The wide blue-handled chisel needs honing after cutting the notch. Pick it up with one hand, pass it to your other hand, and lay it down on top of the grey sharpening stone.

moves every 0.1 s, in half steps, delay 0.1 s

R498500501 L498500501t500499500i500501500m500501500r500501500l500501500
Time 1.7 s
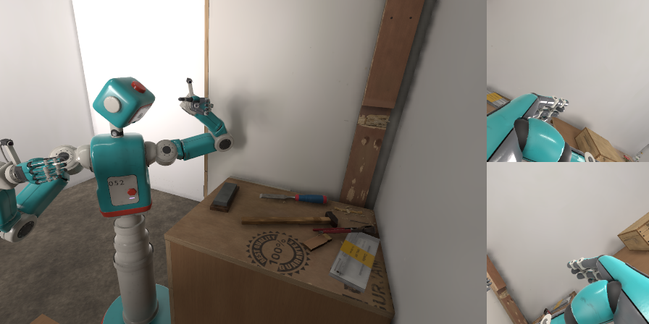C522 R403556377583483553550480416064t510492581i514569582m503570583r492570580l481569568e346613393 L468526419472483406404498529063t510508581i514431582m503430583r492430580l481431568e483570485

L516510500504494502500t500498501i500502501r500505500l500503502
L543524496512484506500t500488503i500506502m500505501
L565536495519476508500t500496500i500504500m500504500
R497498502 L574544497522474508500t500489501i500506501m500502500
L576548499523472510500t501480500i500510501m500503500
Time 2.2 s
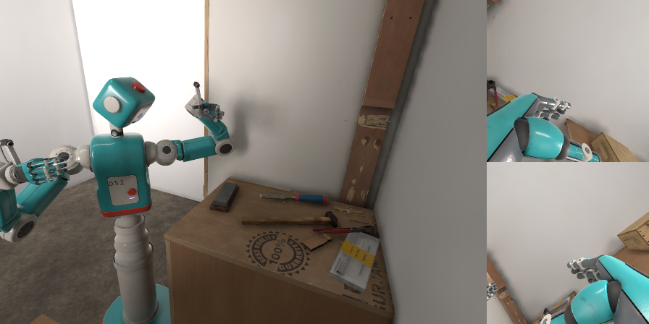C522 R403556377583483553550480416064t510492581i514569582m503570583r492570580l481569568e346613393 L479532418485491402402492516055t510501583i514437584m503435583r492435580l481434569e484573483

L577548500523472510500t501471497i500513500m500506500
L574548503525472509500t501478496i500510499m500506500
L573548506525472509500t499514499i500494498r500506500l500506502
L570550508523472510500t499528501i500483498m500496500r500501500l500501500
L570550511523472510500t499526500i500481497r500499500l500499499
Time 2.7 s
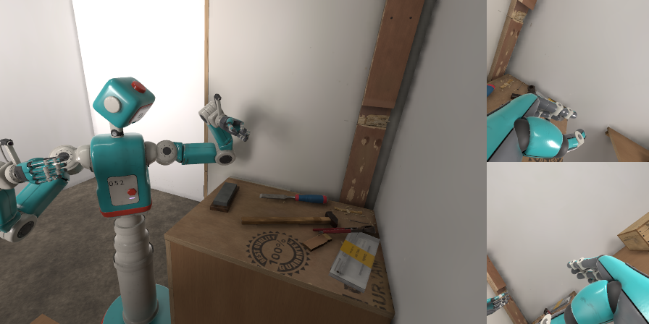C522 R403556377583483553550480416064t510492581i514569582m503570583r492570580l481569568e346613393 L500545418509513401402483488029t510484583i514449585m503440583r492438580l482438571e486581478

L568550515523472510500i500491498
L566548516523472510500i500495498
L563548519525472509500
L562550520525472509500l500499500
L560550524525472509500
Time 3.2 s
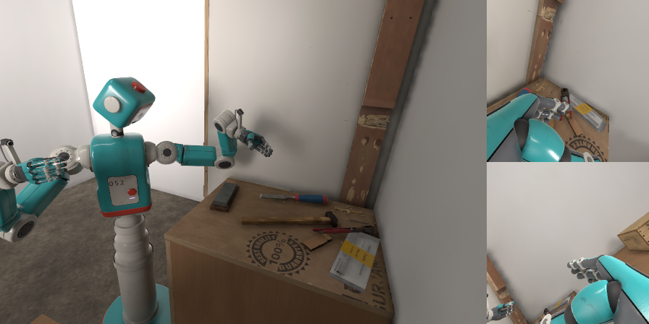C522 R403556377583483553550480416064t510492581i514569582m503570583r492570580l481569568e346613393 L519559422531536412410480460056t510503582i513438584m503436583r492435580l481435569e486586477

L558548525522472508500
L555548528523472507500l500501500
L552546530525472509500
L550546534525472509500l500501500
L547548537523472507500l500499500
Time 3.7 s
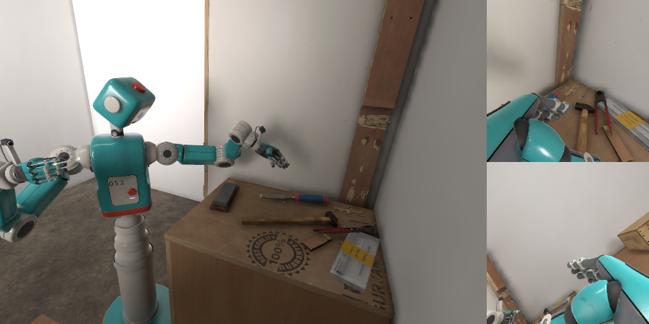C522 R403556377583483553550480416064t510492581i514569582m503570583r492570580l481569568e346613393 L535573429547556432425485435056t510503582i513438584m503436583r492435580l481435569e486585477

L544548539523472507500
L542548543525472509500
L538548549525472509500l500501500e497444505
L535550554523472507500
L531552555523472507500
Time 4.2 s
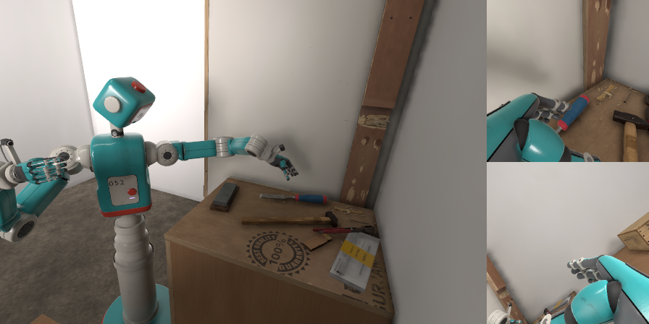C522 R403556377583483553550480416064t510492581i514569582m503570583r492570580l481569568e346613393 L548587440557572460445497417056t510503582i513438584m503436583r492435580l481435569e486576479

L529552559523472507500l501501501
L524550560522474505500
L519548559519478505500
L511534543514486504500l500499500
L502514522507494502500
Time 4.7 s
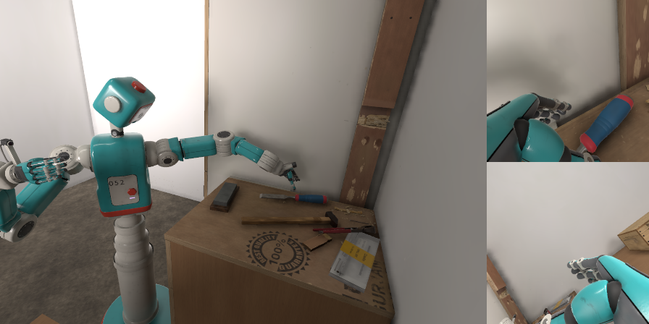C522 R403556377583483553550480416064t510492581i514569582m503570583r492570580l481569568e346613393 L556601455558581488465512407057t510503582i513437584m503436583r492435580l482436570e486571474

hold
hold
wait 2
L504522505500498500500
L512544506
L514548504499498498500
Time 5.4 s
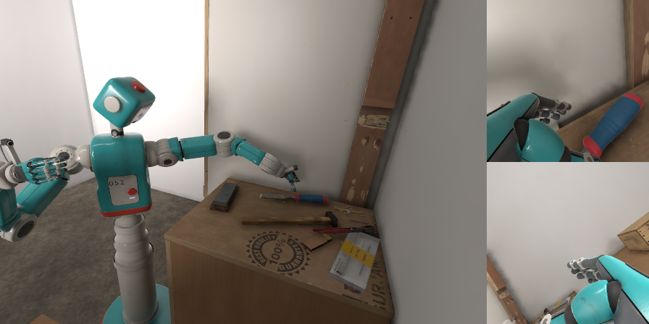C522 R403556377583483553550480416064t510492581i514569582m503570583r492570580l481569568e346613393 L557604457558581491466513407057t510503582i513437584m503436583r492435580l482436570e487571472

L510542503
L507532502
L506524501
L501512502
hold
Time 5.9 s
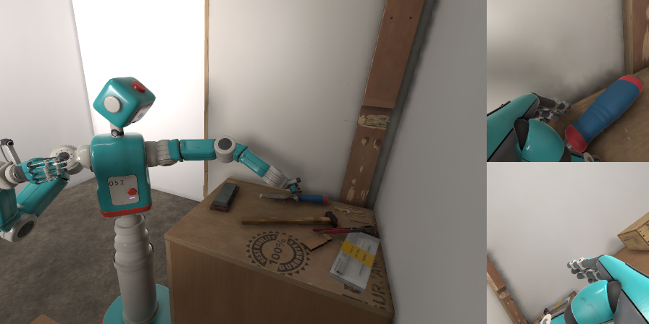C522 R403556377583483553550480416064t510492581i514569582m503570583r492570580l481569568e346613393 L561615457558581491467513406057t510503582i513437584m503436583r492435580l482436570e488574464

hold
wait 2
Lt502489501i501495499m500510500r500509500l499503501
Lt503479500i501505501r499512500l497508503
Lt502479501i502512502m499507502r498511500l498511504
Lt502482500m499506502r499512499l499511503
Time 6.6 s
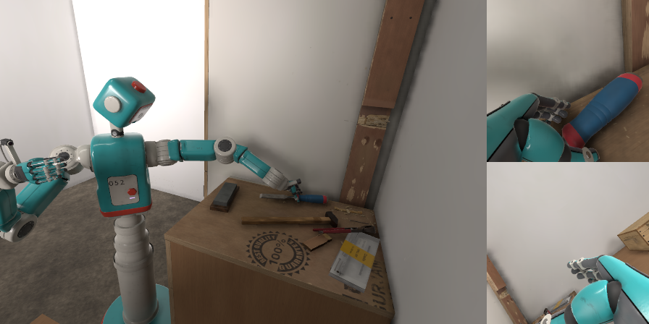C522 R403556377583483553550480416064t510492581i514569582m503570583r492570580l481569568e346613393 L561615457558581491467513406044t511493583i514436584m503443583r491443580l481440572e488575464

Lt501484498i500512500m499506501r500511498l500511501
Lt501480495i499512499m500508500r501511497l501511501
Lt501478492i499512499m501509499r501510496l502510500
Lt500477492i499512499m501508499r502510496l502508499
Lt498477492m501509499r502510496l500502500
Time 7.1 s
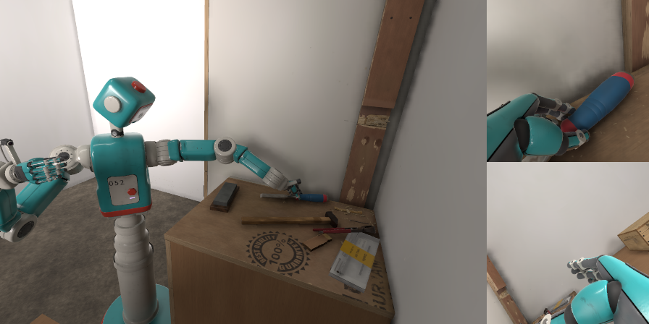C522 R403556377583483553550480416064t510492581i514569582m503570583r492570580l481569568e346613393 L561615457558581491467513406022t513480584i515447585m502450585r490457578l481458575e488575464

Lt496477492m500510498l500500499
Lt494477491i499513499l500501499
Lt494477492r502508496
hold
hold
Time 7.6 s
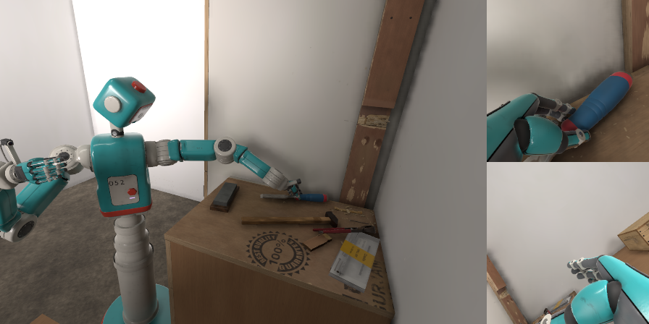C522 R403556377583483553550480416064t510492581i514569582m503570583r492570580l481569568e346613393 L561615457558581491467513406021t513480584i515447585m501452586r490458578l482462573e488575464

R515500506494498502500t500504501i500498501m500499500r500498500l500499501 L496478501
R533502512488494507500t500511503i500494502m500497501 L496458498500504500500
R544502516485492510500t500505501i500497501m500498500r500499500 L494446489500510503500
R546504517483492511500t500497500i500501500 L491442479498518504500
R549504517482492512500 L488452469498526504500
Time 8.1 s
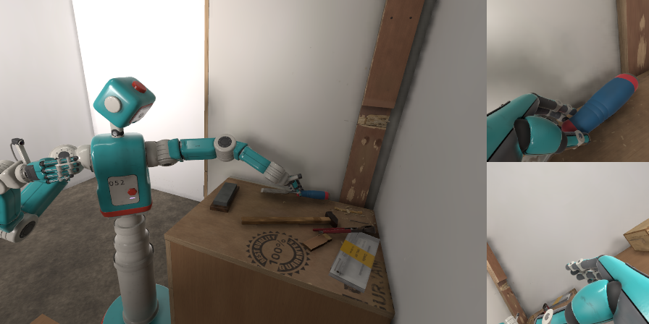C522 R409557379582490557554476419057t510500583i514565583m503568583r492568580l481568568e349611390 L562609456557581489464513408021t511482584i516449585m502452586r491457578l482462573e488572466

R549504517482492512500m500501500 L484464464498532504500
R549504517482492512500 L482476461498536504500
R549504517482492512500 L476482460497538505500
R548504518482492512500 L472484458497538505500
R546506517482494512500 L468484459497538502500
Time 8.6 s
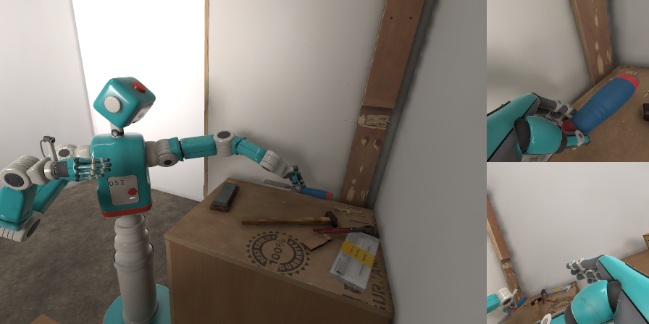C522 R423558383577509563563470428064t510494582i514568583m503568583r492568580l481568568e357606385 L558601445548583472439509422021t511482584i516449585m502452586r491457578l482462573e486570473

R548506516482494512500 L463486460497538502500
R549504517483492511500 L459486461497540502500
R546504517483492511500 L455484462498540501500
R546506517482494512500 L450482463498538501500
R545506515480494511500 L447480465498538501500
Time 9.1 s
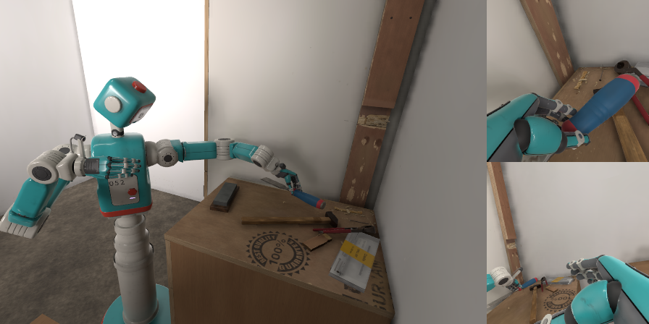C522 R437560387570528565571466438064t510494582i514568583m503568583r492568580l481568568e367600382 L549597433533583455415506448021t511482584i516449585m502452586r491457578l482462573e486579478

R545504515480492511500 L444478468498538501500
R545504515482492512500 L440478469497538500500
R545506515482494512500 L436478471497538500500
R544506516483494511500e533464500 L435476472498538501500
R542504515483492511500e527456499 L432474472498540501500
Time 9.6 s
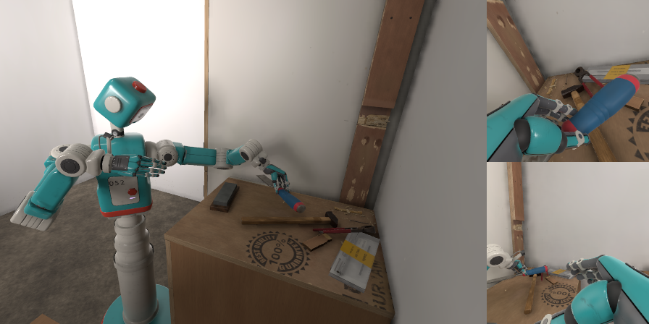C522 R449563390562547563578465449064t510494582i514568583m503568583r492568580l481568568e377593382 L535592423515582445402505480021t511482584i516449585m502452586r491457578l482462573e485590479

R541504513482492512500e528456503 L429474475498540501500
R540506512480494511500e535462508 L426474477499538498500
R538506513480494511500 L423474480499538498500
R537506514482494512500 L420474482500540500500
R537506514482494512500 L416476485498540501500
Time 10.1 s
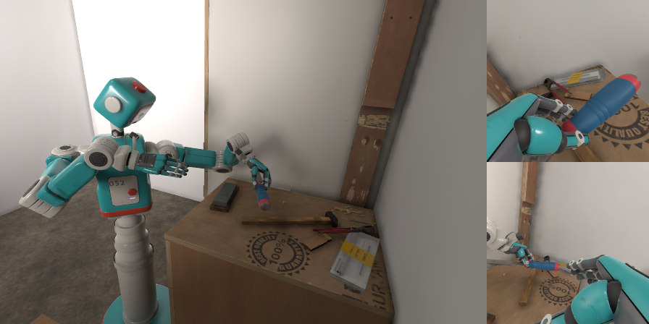C522 R461565393552563558585466460064t510494582i514568583m503568583r492568580l481568568e385582383 L516586416496582443401506515021t511482584i515450585m502452586r491457578l482462573e484592479

R535506515483492511500 L416476487498538501500
R531506516483492511500e536464523 L414476491499538498500
R528506516483494511500e526462520 L413478493499538498500
R523506513483496508500e524464524 L419482495500536500500
R516504510487498506500 L430486499500530500500
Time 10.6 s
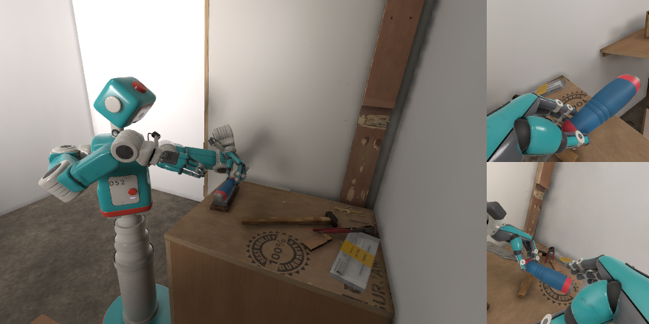C522 R471567396541577550591470471064t510494582i514568583m503568583r492568580l481568568e394573388 L494580413478581446413508548021t511482584i515450585m502452586r491457578l481462573e485591478

R508502507492498503500 L457490501500518500500
hold
L496498501
hold
hold
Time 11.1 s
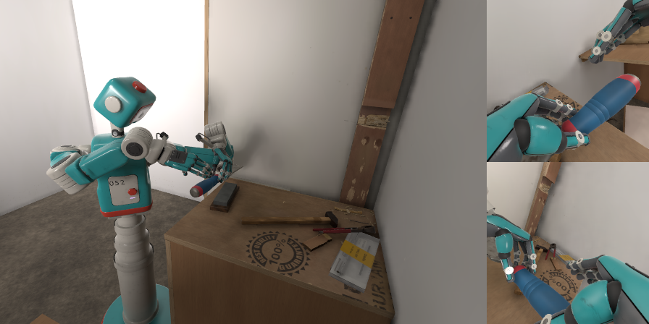C522 R474568397537581545592472475064t510494582i514568583m503568583r492568580l481568568e397570390 L485579412470581450420508560021t510482584i515450585m502452586r491457578l481462573e485590478

hold
R494498505 L495496504
R491498505 L494496502
L494496502
hold
hold
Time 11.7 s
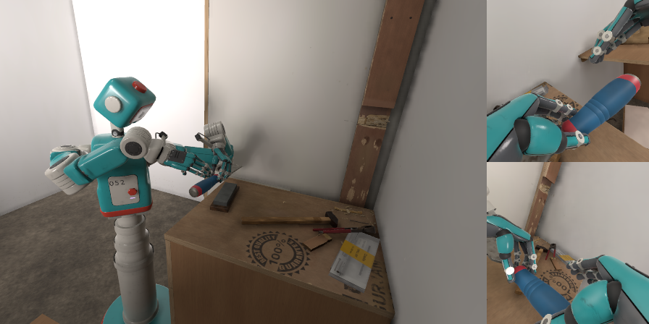C522 R473568398537581545592472474064t510494582i514568583m503568583r492568580l481568568e396570390 L484578413470581450420508560021t510482584i515450585m502452586r491457578l481462573e485590478

R498502504
R508520514e507506505
R519540521502498499500e509506505
R521546524e513510507
R519540524502498499500e513508510 Le500496500
R513532520502498499500e515508509
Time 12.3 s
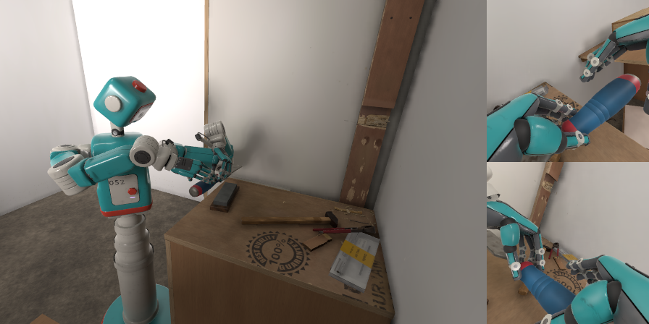C522 R477575401537581546593471475064t510494582i514568583m503568583r492568580l481568568e397571390 L484578413470581450420508560021t510482584i515450585m502452586r491457578l481462573e485590478

R510522515e510500510 Le501496502
R503512510
hold
hold
hold
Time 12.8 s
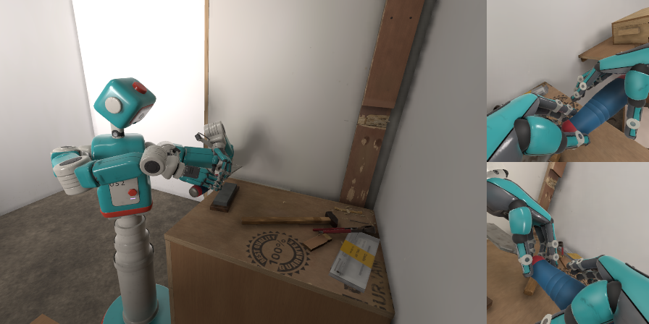C522 R480580404537580547593471476064t510494582i514568583m503568583r492568580l481568568e398572391 L484578413470581450420508560021t510482584i515450585m502452586r491457578l481462573e485589478

Rt501505500i500502499m500496499r500495500l500496502
Rt502513501i500498501m500488501r500489501l499494503
Rt503522501i501488503m500489501r499488501l497489504
Rt502521500i502488502m499494502r498490501l498489504
Rt502518500i501488502m499493502r498491501l499489503
Rt501514499i500488500m499493501r499492500l500489501
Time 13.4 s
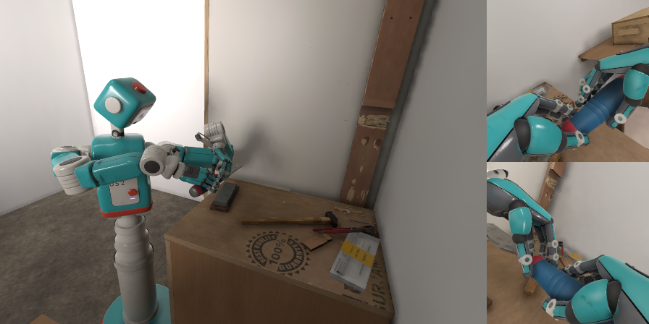C522 R480580404537580547593471476032t512515583i515555585m502557584r490555582l479555573e398572391 L484578413470581450420508560021t511482584i515449585m502452586r491457578l481462573e485589478

Rt501518497i499488500m500491500r501492500l500492501
Rt501523494i499488499m501491499r501492500l500494500
Rt500523494i499488499m501491499r501492499l501494500
Rt499523494m501491499r501492499
Rt497523493m500491498r501492498l501495499
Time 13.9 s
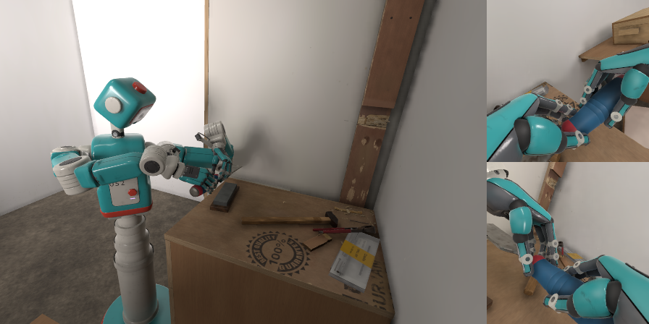C522 R480580404537580547593471476023t513517584i515552585m502547585r491542581l479544574e398572391 L484578413470581450420508560021t510482584i515449585m502452586r491457578l481462573e485589478

Rt495523493r501491498
Lt496493498i499508499m500506498r501506497l502503499
Lt498498500i500503500m500502500r501502499l501501500
Rt494513496 Lt500501500i500499500m500499500r500499500l500498500
Rt494516496 L497498502t500501500i500496500m500496500r500496501l499496500
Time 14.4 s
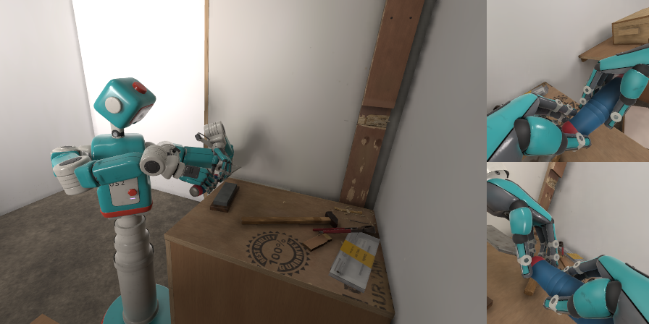C522 R480580404537580547593471476024t511515584i515551585m501546585r490539582l479541573e398572391 L484578413470581450420508560024t510485585i516450585m502452586r491457578l482463573e485589478

Rt493520494 Lt500503499i499494499m500494499r499494501l500494500
Rt495526493r501496498l500498500 Lt500512497i499491497m501488497r500486502l501485499
Ri500491499 Lt500518497i499488497m501486498r501480502l499480498
Rt495525493 Lt500513498i499492498m501491498l500485498
Lt500506499i499497499m500498499r501493500l501492499
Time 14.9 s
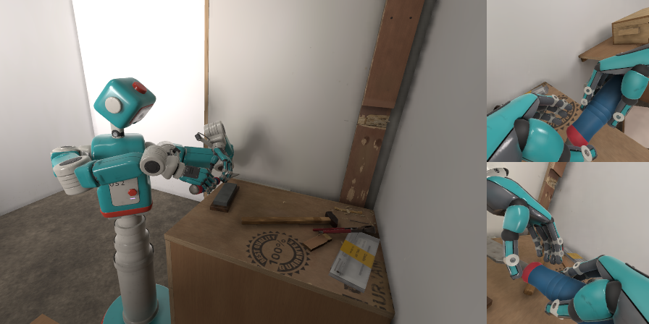C522 R480581404537580547593471476024t507513584i515549585m501545585r491538581l479540574e398572391 L484578413470581450420508560050t510497582i514438583m502438583r491439581l481444572e485589478

Li500501500r501501499l501497500
Li500502500r500503499
Lt500499500l500498499
Lr500501500
L498496504
L501476514
R495502507 L506454523
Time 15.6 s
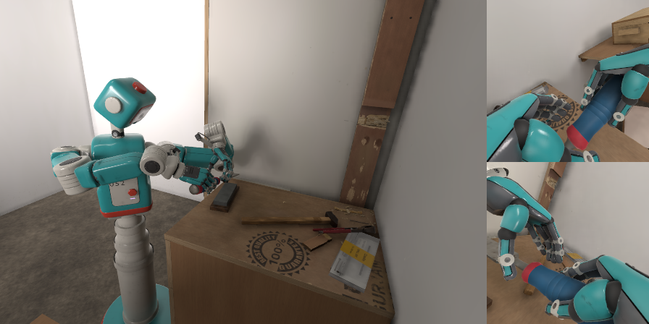C522 R480581404537580547593471476024t507513584i515549585m501545585r491538581l479540574e398572391 L484578413470581450420508560051t510499582i514438582m502438583r492438580l482439571e485589478

R490522533506496498500 L510436515
R486548560512492498500e491510489 L512428503
R483562575513490500500e495506494 L510432497502500499500l499499500
R484564579511492501500 L506446495
R497560577510494503500 L502468499
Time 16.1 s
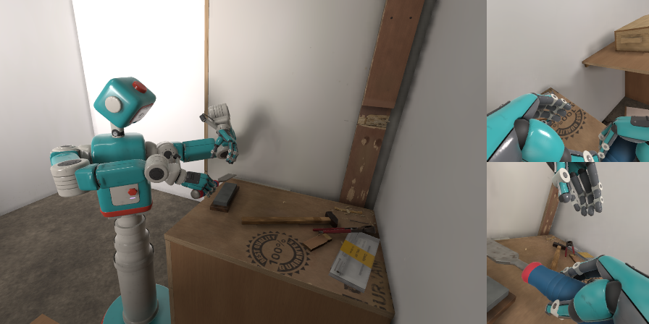C522 R479589414535577553594472478024t507513584i515549585m501545585r491538581l479540574e397573390 L488563415470582451420508560051t510499582i514438582m502438583r492438580l482439571e485574481

R511552568507496505500
R519544556503498508500e534532530 L498498501
R519538544501498507500e535540531
R512532528e524536524
R505528516e515532516
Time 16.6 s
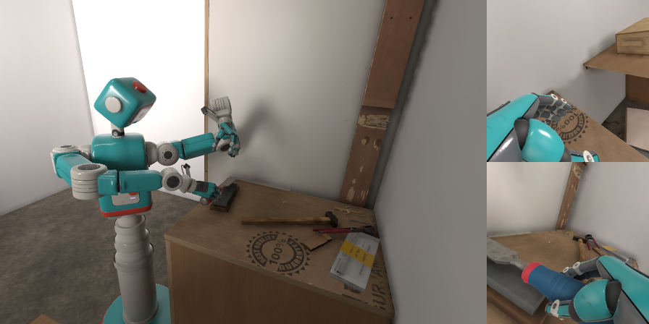C522 R482603430529576558596478481024t507513584i515549585m501545585r491538581l479540574e404578396 L489559415471582451420508560051t510499582i514438582m502438583r492438580l481438571e484569481

R499516508e510522510
Re504510505
hold
hold
R496498501501500502500t496519496i500493500m501495499r501497499
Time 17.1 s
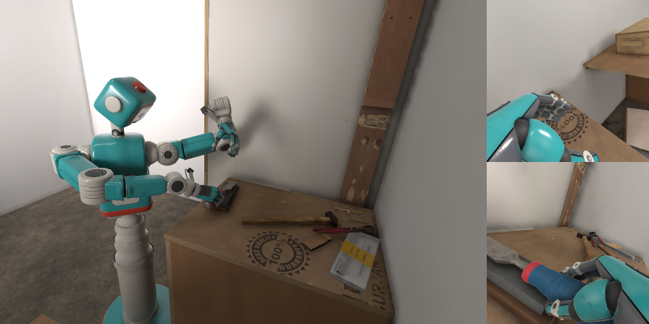C522 R484607432529576558596478481024t507513584i515549585m501545585r491538581l479540574e405582398 L488559415471582451420508560051t510499582i514438582m502438583r492438580l481438571e484569481

Rt498506499i500498500m500498500r500499500l500499500
R495498504t500499500i500501500m500501500r500501500l500501500
Rt500497499i499503499m500503499r500503500l500503500
Rt500496499i499505499m500505499r500506500l501505500
Rt501490498i499511497m501513498r499517499l504517498
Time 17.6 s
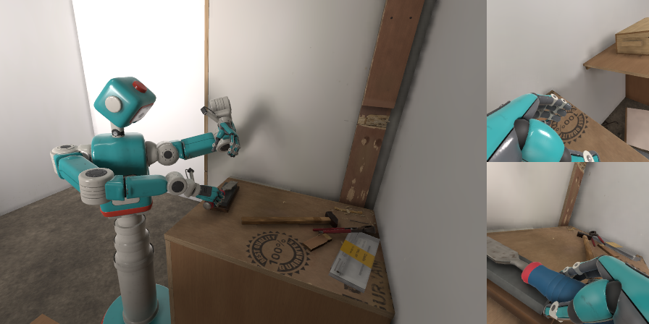C522 R484607432528576558596479481029t507510584i515551585m501547585r490540582l478541574e406582398 L488559415471582451420508560051t510499582i514438582m502438583r492438580l481438571e484569481

Rt503483497i499515497m501516499r501525497l502520497
Rt502489498i500510498m501512498r502517498l501514497
Rt501496500i500504500m501505499l501508497
Rt501502500i500499500r501500500
Rt501503501
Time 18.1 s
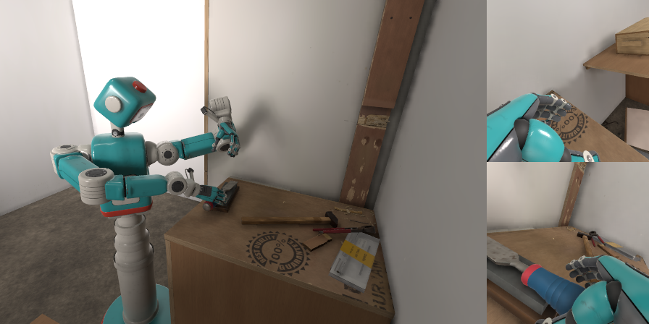C522 R484607432528576558596479481059t509496581i514565582m502563583r492564580l481562571e406582398 L488559415471582451420508560051t510499582i514438582m502438583r492438580l481438571e484569481

Rl500501500
Rt500501500
hold
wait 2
R494494499
R490474490
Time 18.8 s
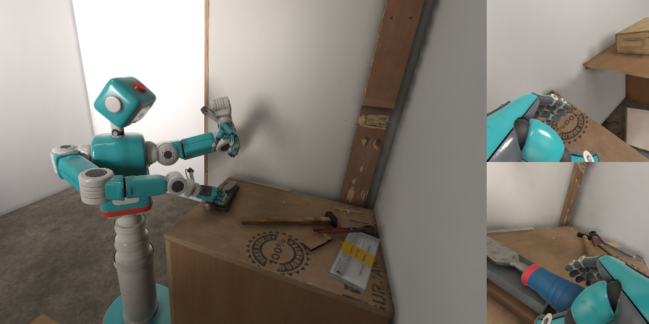C522 R484607432528576558596479481055t510499582i514564582m503563583r492563580l481564570e406582398 L488559415471582451420508560051t510499582i514438582m502438583r492438580l481438571e484569481

R484450480
R476436473499502498500
R472432471
R472440474e477462480
R473452478502500499500
